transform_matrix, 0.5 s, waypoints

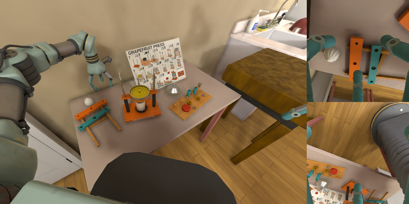R 333 -370 340, 0 0 -100, -64 77 0, 142, tips 0 -82 147, 71 41 147, -71 41 147. L 597 419 146, 1 -1 -100, 6 -100 1, 77, tips 0 47 147, 40 -23 146, -40 -23 146. Base. Camera 103 16 599, 67 14 -73, 20 -98 0
right matrix: -0.766 -0.642 0.000 0.333 -0.642 0.766 0.000 -0.370 0.000 0.000 -1.000 0.340; gripper: 0.142; thumb: 0.000 -0.082 0.147; index: 0.071 0.041 0.147; middle: -0.071 0.041 0.147
left matrix: 0.998 0.060 0.010 0.597 0.060 -0.998 -0.006 0.419 0.010 0.007 -1.000 0.146; gripper: 0.077; thumb: 0.000 0.047 0.147; index: 0.040 -0.023 0.146; middle: -0.040 -0.023 0.146
base: 0.000 0.000 0.000

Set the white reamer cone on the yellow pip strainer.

right matrix: -0.766 -0.642 -0.001 0.333 -0.642 0.766 0.000 -0.369 0.001 0.001 -1.000 0.340
left matrix: 0.965 -0.263 0.002 0.555 -0.263 -0.965 -0.002 0.544 0.002 0.001 -1.000 0.079; gripper: 0.078; middle: -0.041 -0.023 0.146
